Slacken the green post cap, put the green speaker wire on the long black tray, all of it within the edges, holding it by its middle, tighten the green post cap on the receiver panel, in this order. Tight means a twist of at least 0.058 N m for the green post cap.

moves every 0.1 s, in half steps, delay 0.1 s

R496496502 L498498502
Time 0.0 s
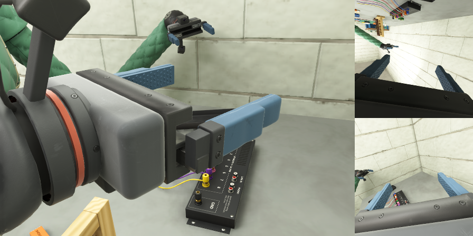C527 R508523315573507568568502427110e362587279 L511548491530507405594482528110e398624537

R499502508498498504500 L496500496504502498500
R503510518495496508491 L493502490510506495496
R510524535487492519500 L491508479521512489500
R516542555482488531490 L488516465535518484496
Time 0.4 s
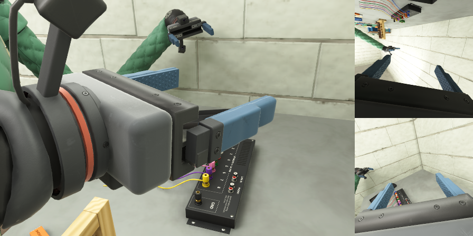C527 R509526319570515569570503429101e362583276 L510549489526513404595477522106e399622540

R519558575475486542500 L485520451547526477500
R522566583471484546489 L482526445552530474495
R522570591469484550500 L480526443554532472500
R520572593467484550500e603364449 L480528443554532470500
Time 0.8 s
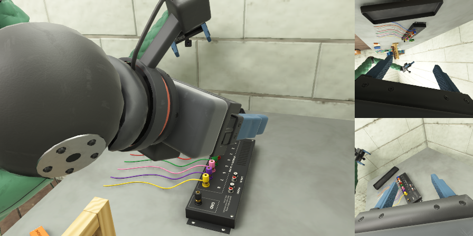C527 R514540335552548570575514435080e373559263 L507555478512544411590458492097e408613549

R516568587467488546488e614396472 L482526445550532470495
R513560579471492542500e618426490 L482522449546530471500
R511550569474494536487e610432498 L485518453540526473494e548452521
R506540558478496528500e594424500 L487514461533522478500e540454521
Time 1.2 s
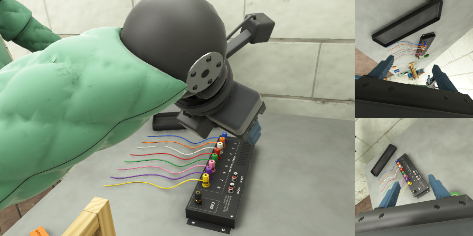C527 R518554352528575560573524436055e395542259 L504561466506569428575449457086e418603555

R503528546481498519500e572410497 L490510471525518482500e531464512
R499524538485498515500 L490508475519514485500e526476500
R501522538485498515500 L490506473519514485500e528476500
R500522536487500515485 L492508474519514485493e531466510
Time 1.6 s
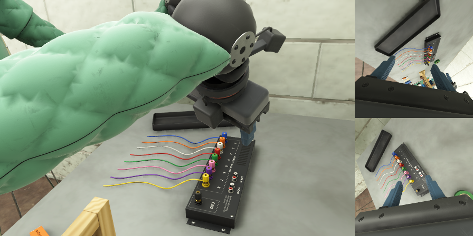C527 R519561361516585551571525434055e408522259 L503563460508580440562449441086e423597557

R500522534485500513500 L492510472519516485500e531464510
R498522532485502513500 L492510472519516485500
R498520534485502511500 L490510471519516485500
R496520536487502511500e580372553 L490508471517516485500
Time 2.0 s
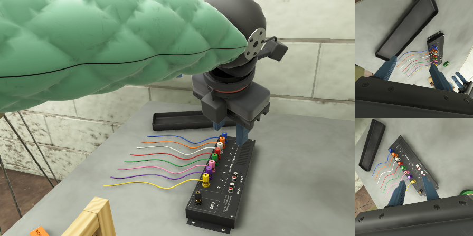C527 R520566368508591541568525431040e422489264 L502566454511586451549452427079e429591559

R496520536485502511492e580400557 L492508468517518483492
R493528547479506511500e595412572 L491512457522524476500
R490534559471510512500e608422585 L488518447528530472500
R486538565467512510500e617420604 L486522437530534468490
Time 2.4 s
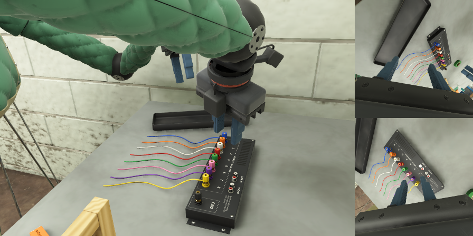C527 R519573377501597526563519425032e439471277 L500570444518591463528460413071e435586556

R482536565464514506500e617414620 L483524427530540464500
R478530560466514502500 L480524417529546460489
R479520542476512500497 L478526411527550458500
R484508523486508499497 L475530403521554458492
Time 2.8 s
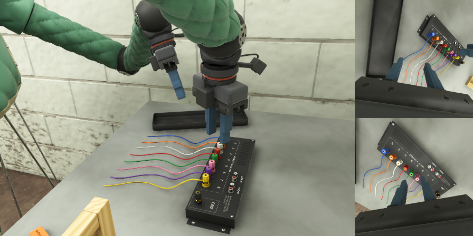C527 R516580389500600503555503416032e458454299 L497576428533591475489477403050e443578550

R490500507494504498497 L471532398517558461500
R496496500498502498497 L469534402514558465500
L468532412508554469500e515490479
R498496502 L471528434502544478500
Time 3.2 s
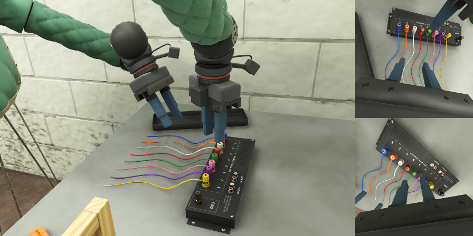C527 R515581390500600500553500415029e459453302 L491583407545584468448496415042e448575543

L477520455499532484500
R498496504 L484512475497520492497
L491504491498510496497
L496498498500502498497
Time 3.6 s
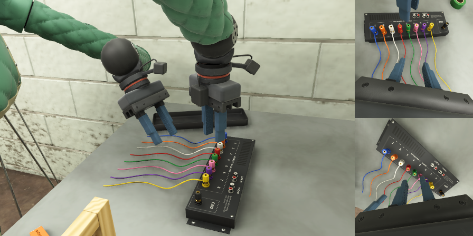C527 R515580390500600500553500415029e460452302 L488587401545580461434500425039e448575543

L498496500500500500500
L498496500
R498496500
hold
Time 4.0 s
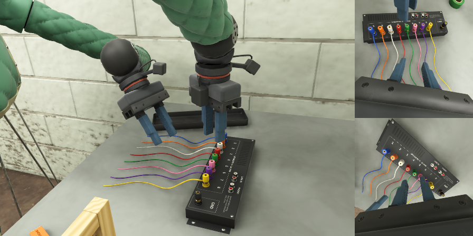C527 R515580390500600500553500415029e460452302 L488587401545580461434500425039e448575543

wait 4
R496494502 L496496502
L496494502
R496494502 L496494502
hold
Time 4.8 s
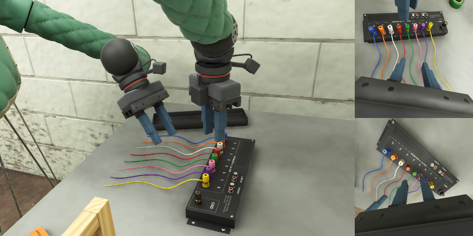C527 R515580390500600500553500415029e459452302 L488587401545580461434500425039e448575543

R496496502
R496496502500500500492
R498502502
R498510500
R498524498
R500536498498500500500
